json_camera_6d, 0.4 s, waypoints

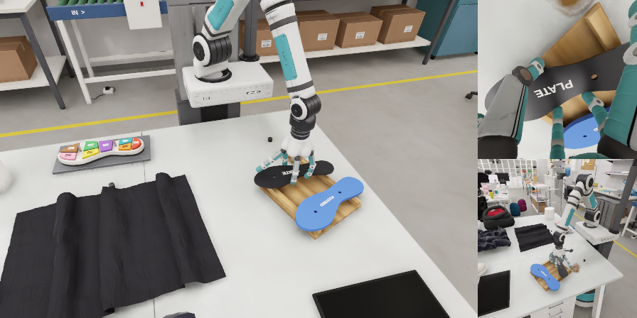R 187 35 1022, -2 75 66, 49 58 -64, 81, tips 0 -44 156, 110 -36 131, 29 41 153, -30 42 154, -117 -38 124. Base. Camera 765, 2 -75 -66
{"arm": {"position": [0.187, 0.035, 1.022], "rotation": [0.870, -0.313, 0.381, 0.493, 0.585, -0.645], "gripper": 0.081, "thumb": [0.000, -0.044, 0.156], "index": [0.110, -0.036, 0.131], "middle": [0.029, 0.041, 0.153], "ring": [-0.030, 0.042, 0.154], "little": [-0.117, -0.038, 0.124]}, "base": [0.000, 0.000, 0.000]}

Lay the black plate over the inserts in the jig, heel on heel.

{"arm": {"position": [0.098, 0.001, 0.990], "rotation": [0.874, -0.307, 0.377, 0.486, 0.582, -0.652], "gripper": 0.066, "thumb": [0.000, -0.032, 0.154], "index": [0.111, -0.036, 0.129], "middle": [0.028, 0.034, 0.152], "ring": [-0.029, 0.034, 0.153], "little": [-0.118, -0.038, 0.124]}, "base": [0.000, 0.000, 0.000]}
